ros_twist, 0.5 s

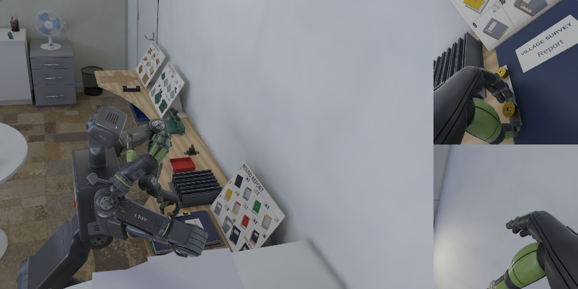R 140 -297 1511, 32 76 56, 75 -56 34, 96, tips 15 -12 123, 21 106 124, 4 106 125, -13 107 122, -28 104 102. L 342 103 849, 1 0 -100, -99 -14 -1, 37, tips 15 -21 124, 24 -72 125, 6 -73 125, -10 -41 66, -21 -39 60. Base. Camera -91 -1352 2117, 35 80 -50, 93 -34 10

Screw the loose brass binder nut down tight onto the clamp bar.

right_twist: {linear: {x: 0.001, y: -0.003, z: -0.001}, angular: {x: 0.00, y: 0.00, z: 0.00}}
right_gripper: {position: 0.096}
right_thumb: {thumb_x: 0.000, thumb_y: 0.000, thumb_z: 0.000}
right_index: {index_x: 0.000, index_y: 0.000, index_z: 0.000}
right_middle: {middle_x: 0.000, middle_y: 0.000, middle_z: 0.000}
right_ring: {ring_x: 0.000, ring_y: 0.000, ring_z: 0.000}
right_little: {little_x: 0.000, little_y: 0.000, little_z: 0.000}
left_twist: {linear: {x: 0.001, y: -0.002, z: 0.000}, angular: {x: -0.01, y: -0.01, z: 0.98}}
left_gripper: {position: 0.037}
left_thumb: {thumb_x: 0.000, thumb_y: 0.000, thumb_z: 0.000}
left_index: {index_x: 0.000, index_y: 0.000, index_z: 0.000}
left_middle: {middle_x: 0.000, middle_y: 0.000, middle_z: 0.000}
left_ring: {ring_x: 0.000, ring_y: 0.000, ring_z: 0.000}
left_little: {little_x: 0.000, little_y: 0.000, little_z: 0.000}
cmd_vel: {linear: {x: 0.000, y: 0.000}, angular: {z: 0.000}}
